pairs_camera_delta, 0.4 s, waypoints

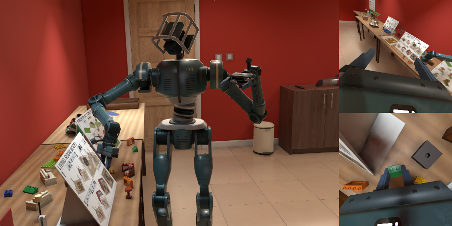R -317 276 1642, -19 98 -3, -75 -13 65, 31. L 298 -128 1606, -64 40 -66, -75 -15 64, 110. Base. Camera 672, -4 -97 -22

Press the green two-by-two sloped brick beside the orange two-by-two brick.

R: position x=-110 y=-101 z=+0 rotation rx=-0.4 ry=-10.9 rz=-3.1 grip=-30 | L: position x=+0 y=+0 z=+0 | base forward=+0 left=+0 turn_left=+0.0
